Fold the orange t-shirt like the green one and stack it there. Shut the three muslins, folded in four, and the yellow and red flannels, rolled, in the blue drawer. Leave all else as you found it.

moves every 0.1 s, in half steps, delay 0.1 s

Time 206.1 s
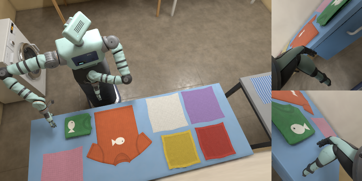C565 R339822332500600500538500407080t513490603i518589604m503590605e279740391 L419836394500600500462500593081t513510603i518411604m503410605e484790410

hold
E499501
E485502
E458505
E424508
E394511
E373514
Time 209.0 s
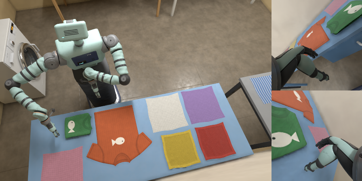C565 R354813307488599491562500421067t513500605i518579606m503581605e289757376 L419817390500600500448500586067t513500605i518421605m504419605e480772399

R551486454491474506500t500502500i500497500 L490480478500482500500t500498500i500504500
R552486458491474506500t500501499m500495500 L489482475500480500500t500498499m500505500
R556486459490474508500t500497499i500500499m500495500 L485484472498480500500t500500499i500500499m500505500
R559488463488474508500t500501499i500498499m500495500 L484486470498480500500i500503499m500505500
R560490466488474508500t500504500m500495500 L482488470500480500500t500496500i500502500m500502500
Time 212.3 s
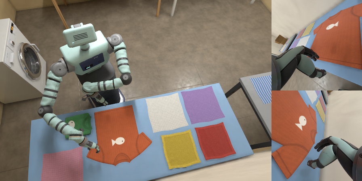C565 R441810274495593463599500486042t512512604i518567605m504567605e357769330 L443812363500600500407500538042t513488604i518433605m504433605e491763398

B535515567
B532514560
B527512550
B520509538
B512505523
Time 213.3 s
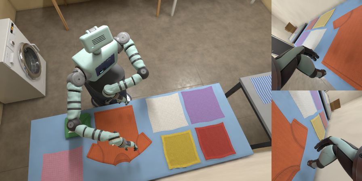C565 R494809277504593463600500509042t512512604i518567605m504567605e401769312 L477811365500600500401500516042t513488604i518433605m504433605e516763408

hold
hold
hold
hold
E489500
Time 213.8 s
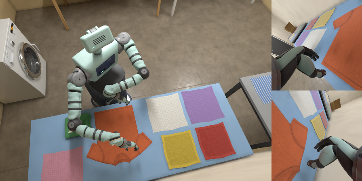C565 R495809277503593463600500509042t512512604i518567605m504567605e401769312 L477812365500600500401500516042t513488604i518433605m504433605e516763408

E465500
E441500
E431500
E444500
hold
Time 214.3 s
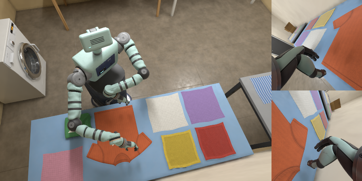C565 R495809277503593463600500509042t512512604i518567605m504567605e401769312 L477812365500600500401500516042t513488604i518433605m504433605e516763408

hold
hold
hold
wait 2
R501498503 L499498502
R500508500502500501500 L499506502
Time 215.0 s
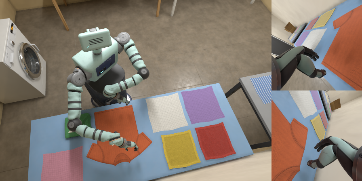C565 R495809277503593463600500509042t512512604i518567605m504567605e401769312 L477812365500600500401500516042t513488604i518433605m504433605e516763408

R501518496504500501500 L500518500
R503532491506498500500 L498530495
R505544487508498501500 L496540494500498500500
R504548484508498501500 L498542495
R504546484508498501500 L498542495
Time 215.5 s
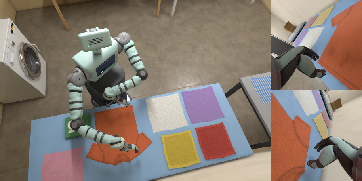C565 R496820273503595469599500510042t512512604i518567605m504567605e406773314 L477821363500600500401500515042t513488604i518433605m504433605e513771409

R505546485508498501500 L498542495
R505544487508498501500 L498542495
R503536491506498500500 L497532497
R502524494 L498522499
R501510498502500501500 L498510499
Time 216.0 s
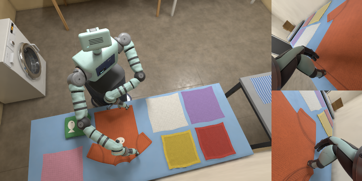C565 R497832269503597476599500512042t512512604i518567605m504567605e414778317 L476832361500600500401500515042t513488604i518433605m504433605e510781412

L499500502500498500500
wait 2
R499496504
hold
L499498504
R499498502
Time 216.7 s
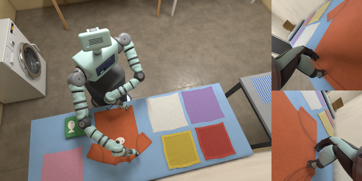C565 R497832269503597476599500512042t512512604i518567605m504567605e415778317 L476832361500600500401500514042t513488604i518433605m504433605e509781412

R499502502 L499500502
R501502503
R499502502
R499502502 L501498503
R499502502 L501500504
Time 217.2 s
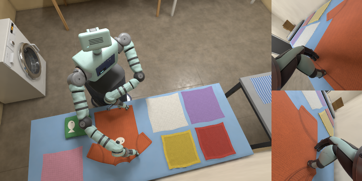C565 R497834269503597476599500512042t512512604i518567605m504567605e416779318 L476833361500600500401500514042t513488604i518433605m504433605e509782412

R499500502 L499500504
R499502502
hold
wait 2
L502498501
R497502501 L502500501
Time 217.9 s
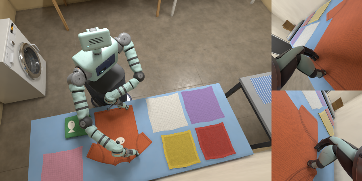C565 R497834269503597476599500512042t512512604i517566605m504567605e416779318 L476833361500600500401500514042t513488604i518433605m504433605e509782412

L499502502
Ri501501501 L499502502
R497504501 L501502503
L501502503
R499504502
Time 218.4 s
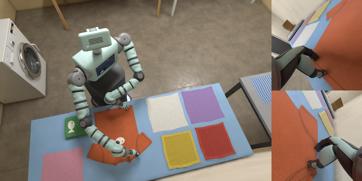C565 R497834269503597476599499512042t512512604i518566606m504567605e416779318 L476834361500600500401500514042t513488604i518434605m504433605e508783413

Ri500501500
L499502502
Ri500502500
hold
R497502501
Lt499500501
Ri501502500
L501502503
R500504500 Lm499501500
hold
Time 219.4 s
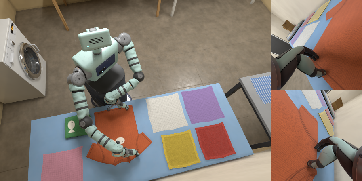C565 R497834269503597476599500512042t512512604i518566605m504567605e416779318 L476834361500600500401500514042t513488605i518433605m503433605e508783413

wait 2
Rt500503500i500499501m500497500 Lt500498499i500503500m500503500
Rt501512498i499493499m500496499 Lt501489498i500507499
Rt502524495i499485498m500492498 Lt502477494i500514497m501507498
Rt503530491i499479495m500490497 Lt502471491i500519495m501510497
Rt502524492i500482496m500490498 Li500516496m501510498
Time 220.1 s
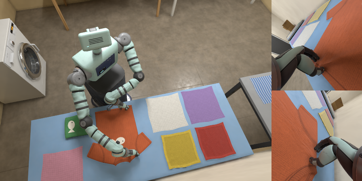C565 R497834268503597476599500512013t514531601i517554603m504559604e417779318 L476835361500600500401500514014t514469601i518445603m504440603e508784413

Rt501510497i500490498m500493499 L499500502t500491498i500508499
Rt499499502i500498501m500497501 Lt499502502i500501501m500503501
R497502503t499496503i500499501 L499500502t499505503i500500501
Rt499495503i500500501 Lt499506503i500499501m499500501
Rt499495502i500501501m500499501 L499502502t499506503
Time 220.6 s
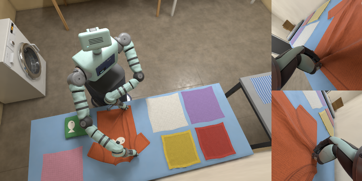C565 R497834268503597476599500512004t514534601i517549603m504553604e417779318 L476835361500600500401500514006t514466601i518450603m504446603e508784413

R497504501t499495502 Lt499505502i500498501m500500501
R497506501t499496502i501502501 Lt499505502i500497502
Rt500496501 Lm500500501
Rt500495501i501504501m500502500 Lt500506501i500496501m500499501
Rt500492501i500507502m500505501 Lt500508501i500494501m500497501
Rt500490502i500509502m500506501 L501502503t500509501i500492501m500496501
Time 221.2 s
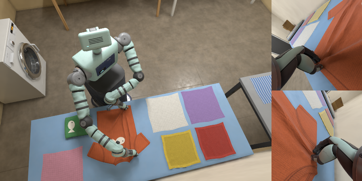C565 R497834268503597476599500512009t513529603i517550603m504553604e417779318 L476834361500600500401500514011t513471603i517449604m504445604e508784412

R499504502t500491502i500510502 Lt500509501i500492501m500496501
Rt500491501i501511502m500503500 Lt500508501i500493501m500496501
R499506502t501492501i501510502 Lt500507501i500494501m500496501
Ri501510502 Li501494501
Rt501499500i501505501m500498500 Lt500500501i501499501m500501501
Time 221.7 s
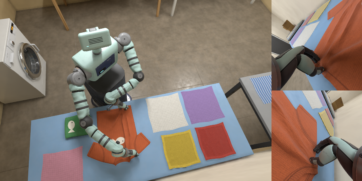C565 R497834268503597476599500512023t512521604i517555604m504559605e417779318 L476834361500600500401500514025t513480604i517442605m504442605e508783413

Rt501507499i500500501 Lt500494500i500502500m500502500
R499504504t501514497i500495499m500496499 L502502501t501481495i500511497m500506498
Rt502521494i500490497m500494498 Lt503469488i499519493m500511496
R499506502t502521492i500488496m500493497 L501500503t503471487i499519493m500511496
Rt503521490i500486495m500492497 Lt503481491m500508498
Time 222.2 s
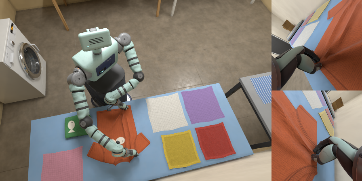C565 R497835268503597476599500512001t514536601i517548602m504552603e417779318 L476835361500600500401500514001t514464600i517451603m504449602e508784413

Rt502515493i500490497 L499500502i500513495
Rt501512495i499491498m500497500 L499502502t502486493i500512496
Rt501508497i499493498m500498500 Lt501490496i500510497m500504499
Rt500504499i499495499m500499501 Lt500495499i500506499m500502500
Li500507498m500503500
R497506501
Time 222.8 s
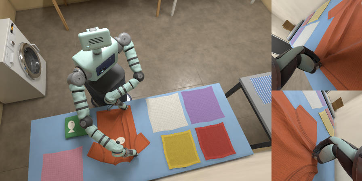C565 R497834269503597476599500512001t513536602i517548604m503550604e417779318 L476834361500600500401500514000t514464602i517451604m504451604e508784413

Rt501508497i500494498m500497499 L499504502t501491496i500509497m500504499
Rt502517492i500487495m500494497 Lt502482491i499515494m500508497
R497504501t503523488i500483493m500492497 Lt503478488i499518492m500509496
Rm501492496 L499502502
R497506501t503523487i500483492 Lt503477487m501508496
Rt505524487i503482492 Li498518491m501509496
Rm500492497 Lt502476487
